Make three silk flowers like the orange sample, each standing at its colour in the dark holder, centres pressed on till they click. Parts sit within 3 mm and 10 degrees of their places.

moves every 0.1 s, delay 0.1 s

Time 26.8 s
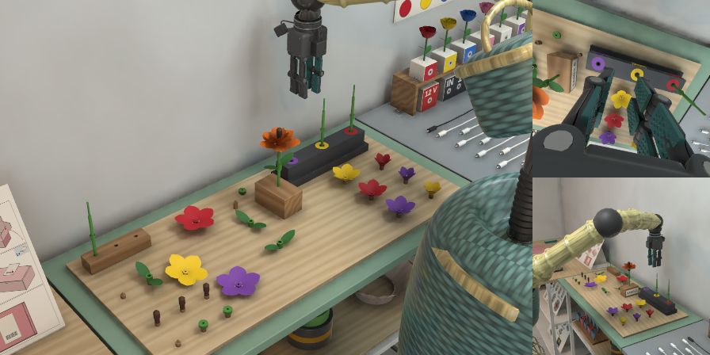C535 R523719659501600500576499565029e634639626

R458493467e464490492
R458494467e464491491
R458495467e463493490
R458497467e462494489
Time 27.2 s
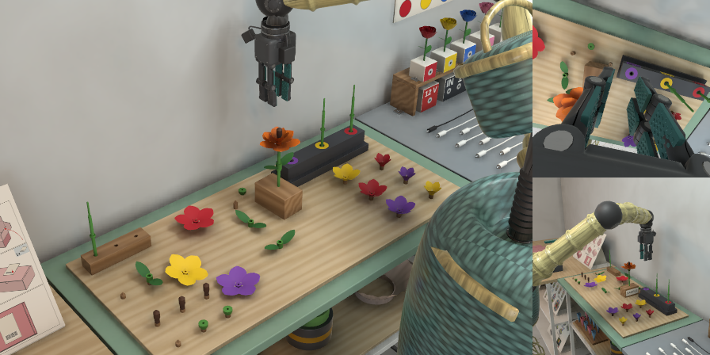C535 R505716645501600500576499565029e618635621

R458499467e462495489
R458499467e461496488
R458500466e461498487
R457500466e461500486
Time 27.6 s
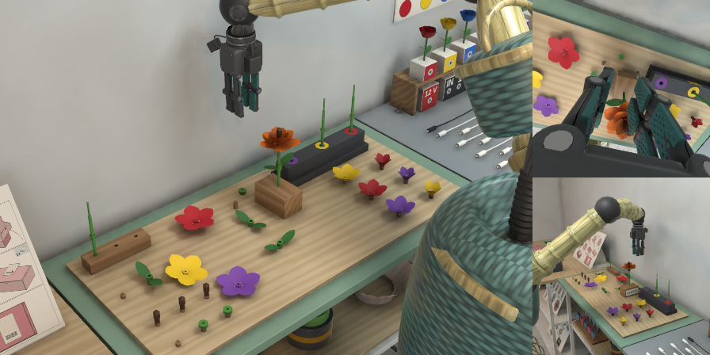C535 R484715629501600500576499565029e600633616

R458501467e461501485
R458502468e461502484
R458504467e460504484
R458506466e460506483
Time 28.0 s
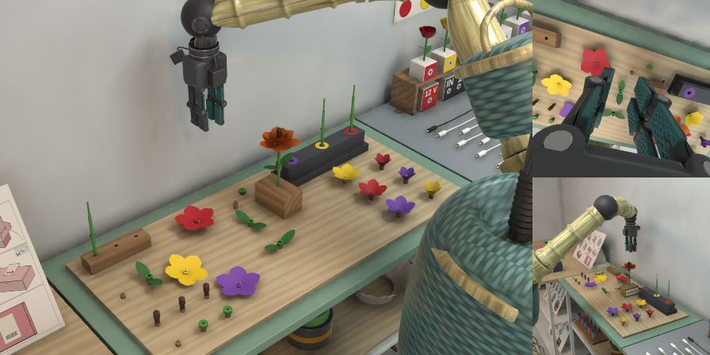C535 R468716616501600500576499565029e582634609

R458506467e461507481
R459506468e460509480
R459506468e461510479
R459508467e461512478
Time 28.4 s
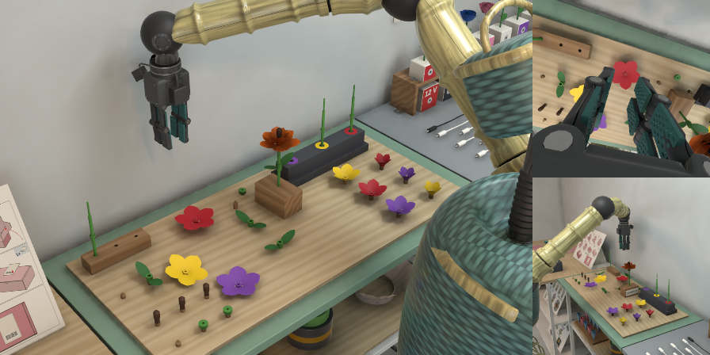C535 R449719602501600500576499565029e565638600

R458509467e461514476
R459511468e461516475
R459512468e462519474
R460512468e462521473
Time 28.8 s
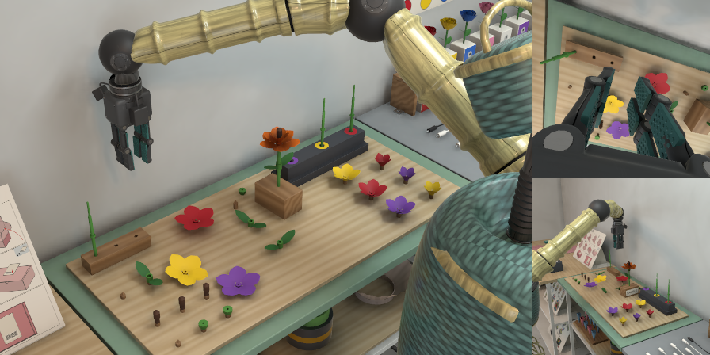C535 R431723588502600500576499565029e547646589

R461512469e464522472
R466512473e469521475
R473512479
R483517487
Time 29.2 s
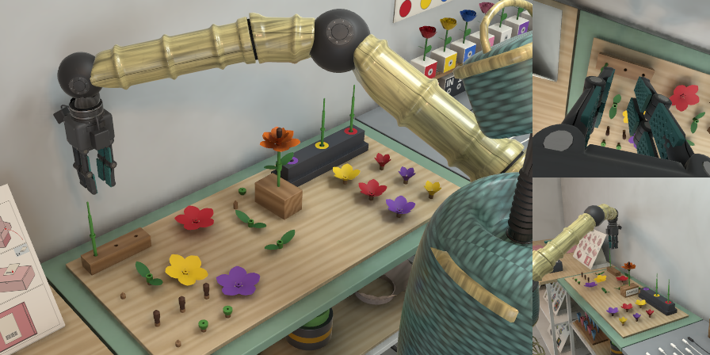C535 R415728575502600500576499565029e533655577

R491522493
R496522497
R498517500
R500509500
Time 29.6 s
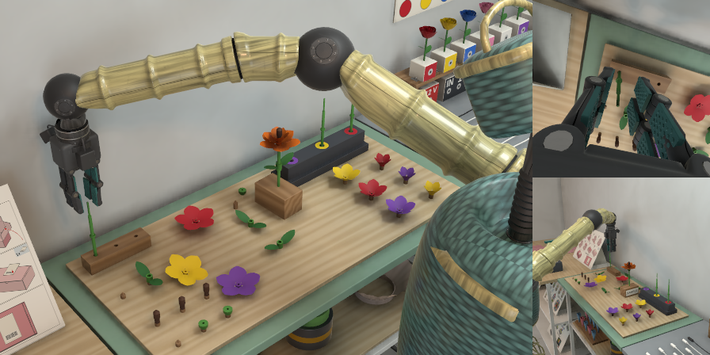C535 R411737572501600500576499565029e529660576

hold
R501500500
hold
R500501500
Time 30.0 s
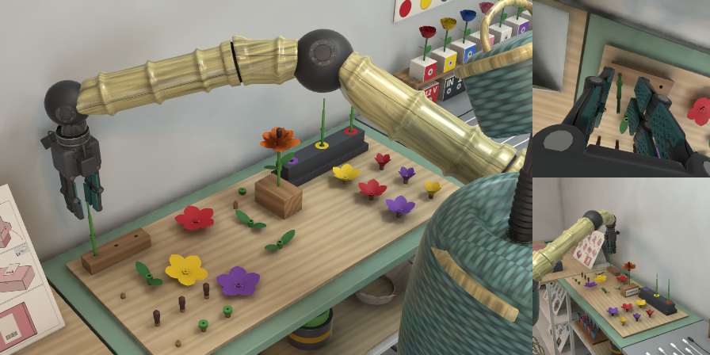C535 R411739572501600500576499565029e529660576

R500506500
R501511500
R501513501
R500511501e499507504
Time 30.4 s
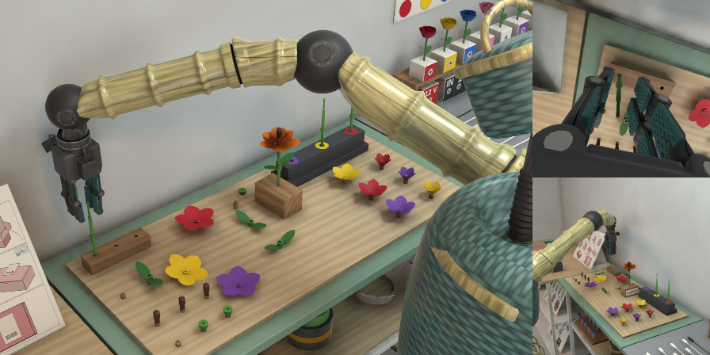C535 R412743572501600500576499565029e529661577

hold
R500501499
hold
R500500499500500500487
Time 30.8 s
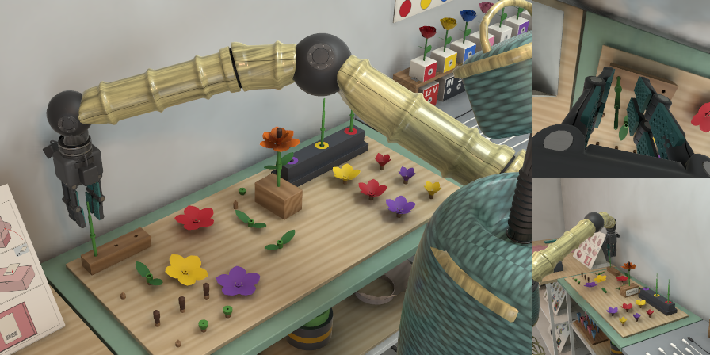C535 R412744572501600500576499565029e529662577

R500500500
hold
hold
R500500500500500500484
